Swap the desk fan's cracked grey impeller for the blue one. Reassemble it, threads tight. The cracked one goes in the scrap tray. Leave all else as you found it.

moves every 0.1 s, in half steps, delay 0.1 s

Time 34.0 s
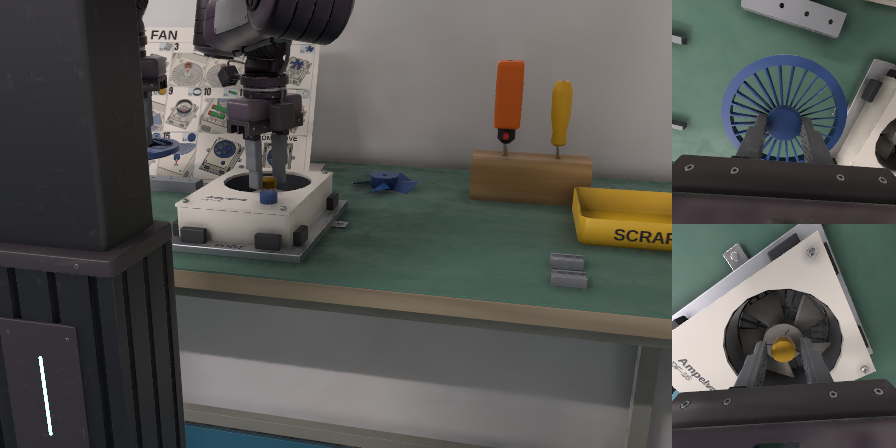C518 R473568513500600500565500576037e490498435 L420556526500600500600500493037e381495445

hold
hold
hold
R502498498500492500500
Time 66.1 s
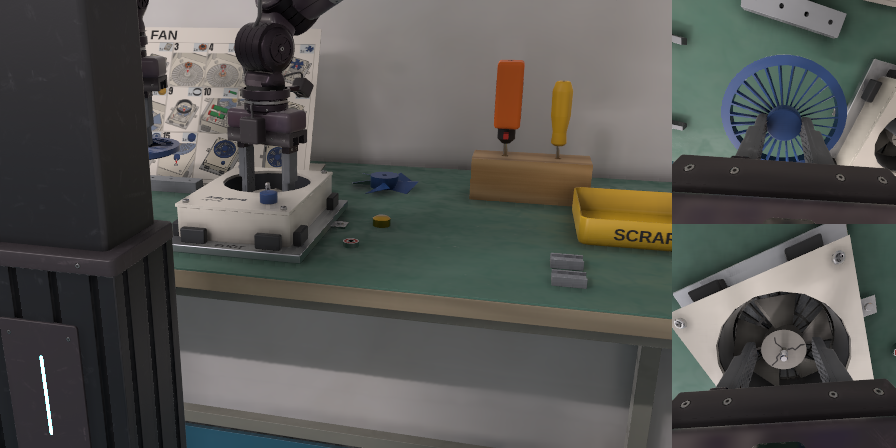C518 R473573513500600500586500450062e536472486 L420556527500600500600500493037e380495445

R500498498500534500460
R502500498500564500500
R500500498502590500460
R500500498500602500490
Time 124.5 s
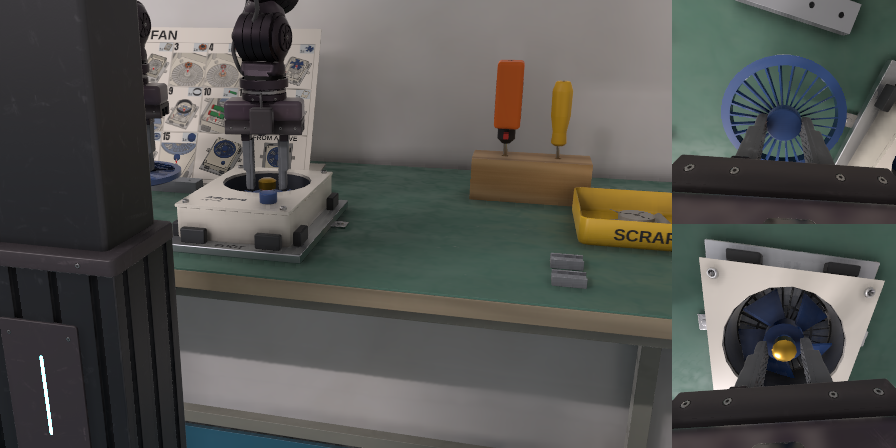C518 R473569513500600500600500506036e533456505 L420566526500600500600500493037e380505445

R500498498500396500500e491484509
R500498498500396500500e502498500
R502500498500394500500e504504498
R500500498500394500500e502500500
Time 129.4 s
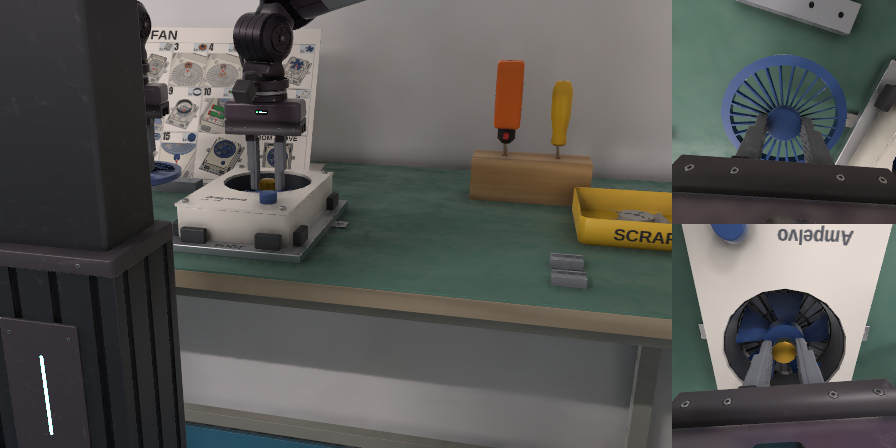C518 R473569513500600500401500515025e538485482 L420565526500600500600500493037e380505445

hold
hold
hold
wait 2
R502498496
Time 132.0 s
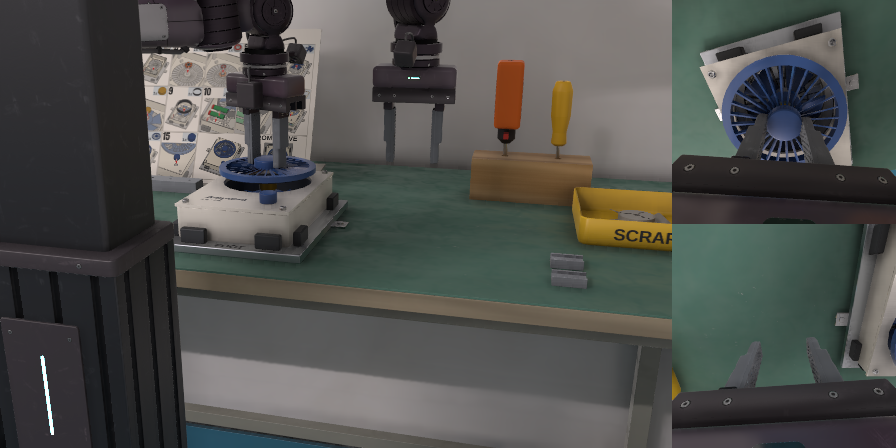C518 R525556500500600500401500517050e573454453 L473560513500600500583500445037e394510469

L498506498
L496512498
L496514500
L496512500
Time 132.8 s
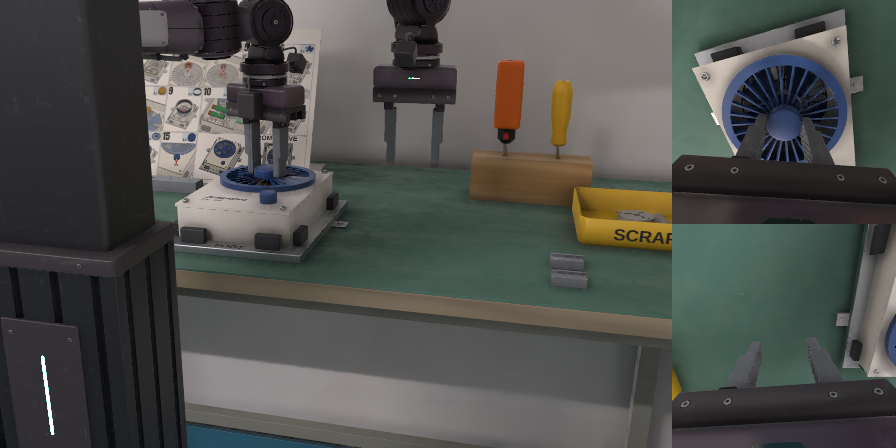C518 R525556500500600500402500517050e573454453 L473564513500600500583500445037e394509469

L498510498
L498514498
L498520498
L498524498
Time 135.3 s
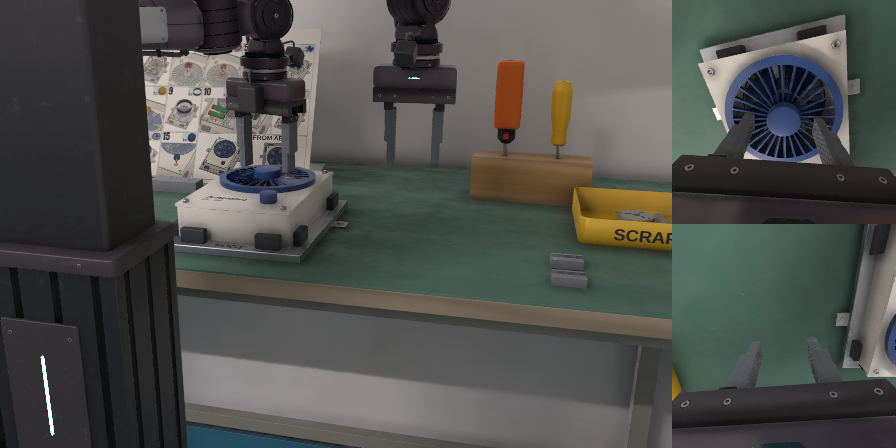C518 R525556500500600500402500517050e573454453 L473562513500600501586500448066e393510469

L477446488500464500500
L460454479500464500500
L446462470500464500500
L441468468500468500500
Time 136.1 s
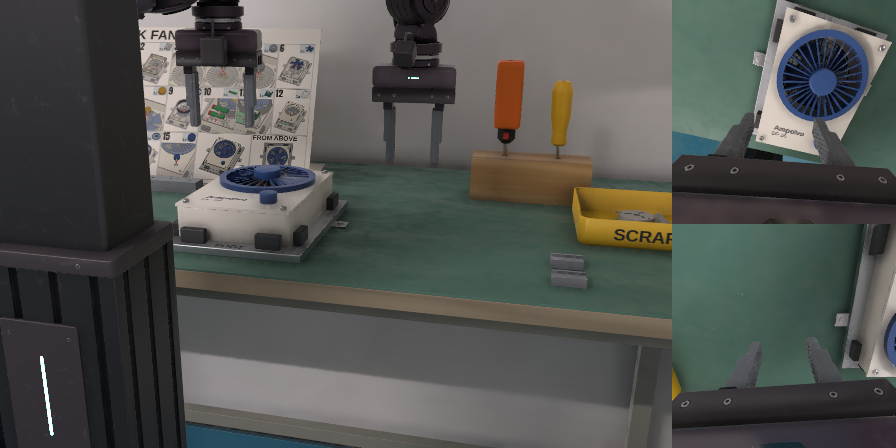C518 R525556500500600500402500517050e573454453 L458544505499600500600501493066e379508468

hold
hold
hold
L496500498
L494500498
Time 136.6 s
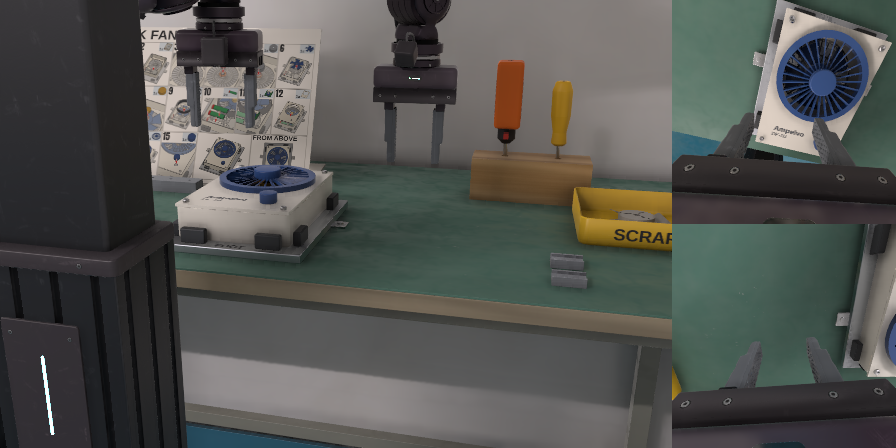C518 R526556500500600500402500517050e573454453 L459544505499600500600501493066e379508469

hold
hold
L498500498
hold
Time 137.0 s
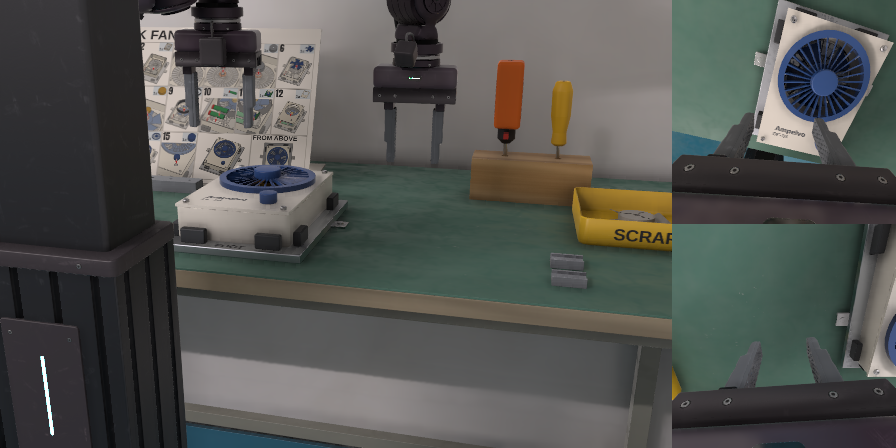C518 R525556500500600500402500517050e573454453 L458545505499600500600501493066e378508468

hold
hold
hold
hold
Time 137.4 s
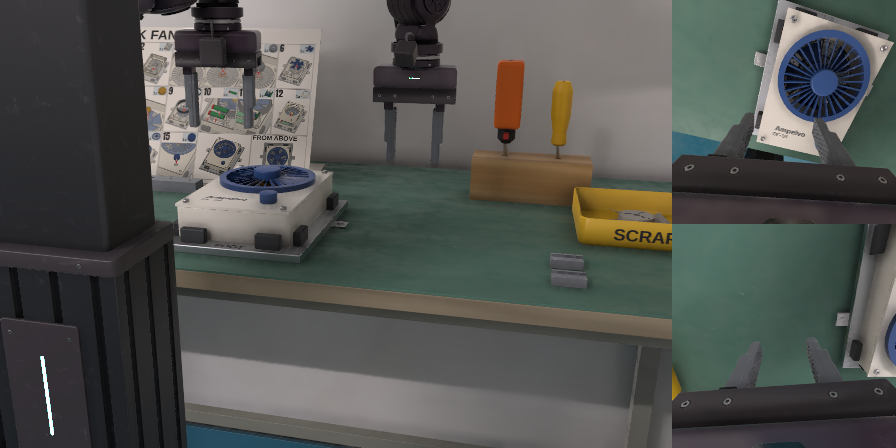C518 R525556500500600500402500517050e573454453 L458545505499600500600501493066e378508468

hold
hold
hold
hold
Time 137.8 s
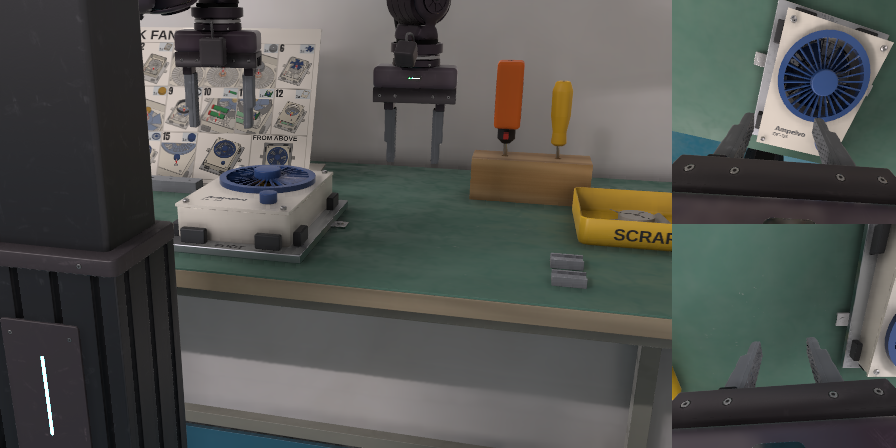C518 R525556500500600500402500517050e573454453 L458545505499600500600501493066e378508468

done
